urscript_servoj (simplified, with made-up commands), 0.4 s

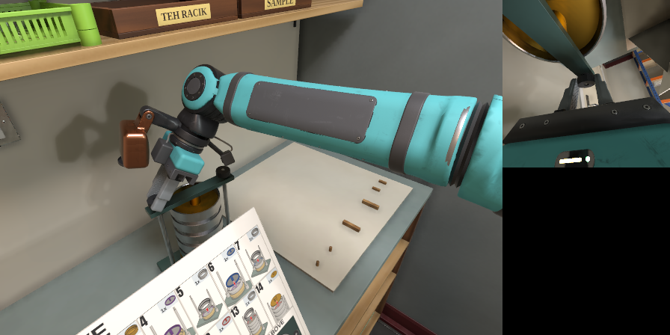R joints -18 8 86 36 73 -73, 715 347 1054, 5 60 -80, -100 9 1, 30. Base. Camera 252 413 1407, 71 -43 -56, -54 -84 -3
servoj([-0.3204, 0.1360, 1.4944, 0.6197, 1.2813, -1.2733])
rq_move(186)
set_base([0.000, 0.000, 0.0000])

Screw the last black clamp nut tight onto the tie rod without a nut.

servoj([-0.4384, 0.0164, 1.6388, 0.2326, 0.8557, -0.3778])
rq_move(207)
set_base([0.000, 0.000, -0.0001])
